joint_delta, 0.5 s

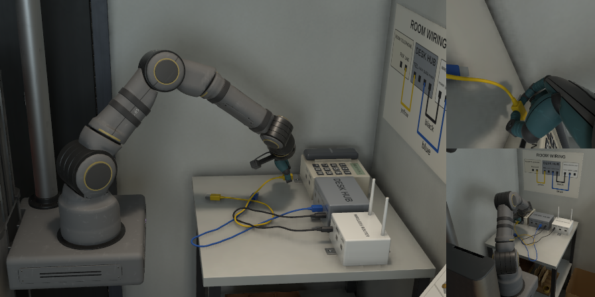R joints -32 37 -21 93 -106 -44 47, 548 228 39, 38 2 -92, 0 100 2, 5, tips 16 26 91, 16 49 92, 6 39 52. Torso joints 517. Base. Camera 220 -1265 767, 9 92 -39, 100 -9 2

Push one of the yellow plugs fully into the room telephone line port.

R538558494423486448511495t501508496i501492495m500500500
